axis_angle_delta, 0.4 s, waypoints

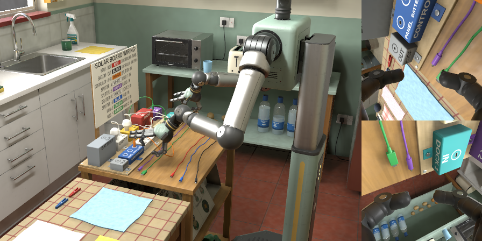R 573 -200 109, 40 -33 -85, 91 9 40, 27, tips 0 -23 129, 23 99 133, 0 22 131, -23 103 129. L 526 327 91, 60 32 -74, -66 -32 -67, 42, tips 0 30 129, 23 -100 131, 0 -29 131, -23 -101 131. Base. Camera -393 1846 947, 41 -83 -37, -90 -45 1

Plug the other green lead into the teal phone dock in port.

right position: 0.2 -0.1 -0.7; rotation: 0.04 0.99 -0.12 2.1; gripper: 2.7; thumb: 0.0 0.0 0.0; index: 0.0 0.4 -0.4; middle: 0.0 0.0 0.0; ring: 0.0 0.0 0.0
left position: -0.9 1.6 -1.6; rotation: 0.48 0.86 -0.17 16.7; gripper: 2.9; thumb: 0.0 -0.6 0.0; index: 0.0 -0.2 -0.2; middle: 0.0 0.7 0.0; ring: 0.0 -0.2 -0.2
base: 0.0 0.0 0.0
